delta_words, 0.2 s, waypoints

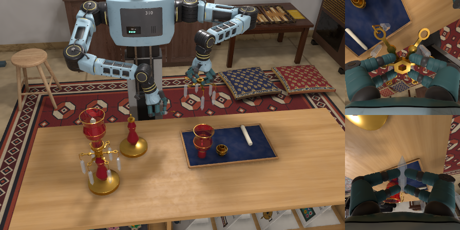R -44 964 1210, 34 94 -10, 29 0 96, 6, tips 19 -11 108, 19 11 108, -19 11 108, -19 -11 108. L 131 855 1309, -4 100 2, -92 -4 39, 21, tips 19 18 109, 19 -19 109, -19 -18 109, -19 18 109. Base. Camera 1118, 0 62 78, 100 -1 0

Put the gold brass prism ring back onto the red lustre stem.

R right 4 up 20 away 7 tipnear 2 ccw 11 tipright 11 close 6t500502499i500497498m500497498r500503498 L up 1 tipaway 0 close 15t500491494i501512493m501512492r501488492 B500500500
